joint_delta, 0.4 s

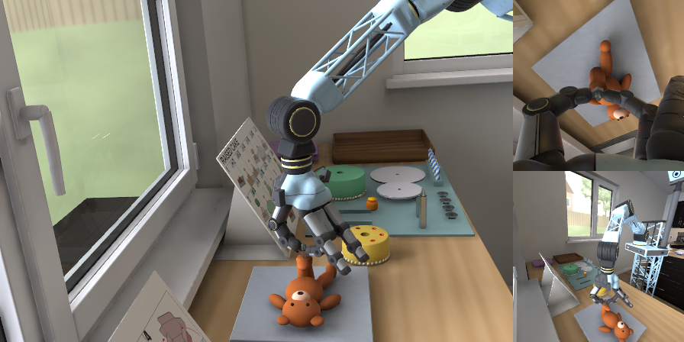R joints -28 62 23 67 -23 56 -113, 698 555 888, -3 1 -100, -97 24 3, 16, tips 0 -22 158, 30 121 160, 0 18 160, -30 121 160. Torso joints 556. Camera 235 1447 1398, 51 -81 -31, -86 -51 -9

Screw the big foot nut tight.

R460483419509589472849484t500506497i500489508m500488494r500489508
